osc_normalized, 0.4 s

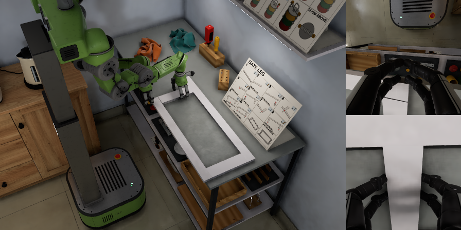R 559 -11 14, 1 0 -100, -2 -100 0, 52, tips 19 -33 146, 18 35 146, -18 35 146, -18 -33 146. L 354 10 17, -1 -21 -98, 2 98 -21, 0, tips 18 7 147, 18 -6 148, -18 -12 148, -18 11 149. Base. Camera -177 -1360 1463, 31 61 -73, 89 -46 -1

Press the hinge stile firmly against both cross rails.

[0.001, -0.001, -0.003, 0.000, 0.000, 0.000, 0.40, 0.000, 0.000, 0.000, 0.000, 0.000, 0.000, 0.000, 0.003, 0.006, 0.000, 0.000, 0.000, 0.003, 0.001, 0.001, 0.000, 0.000, 0.000, 1.00, 0.002, -0.272, -0.259, 0.000, 0.333, -0.409, 0.000, 0.331, -0.398, 0.000, -0.336, -0.403, 0.000, 0.000, 0.000]
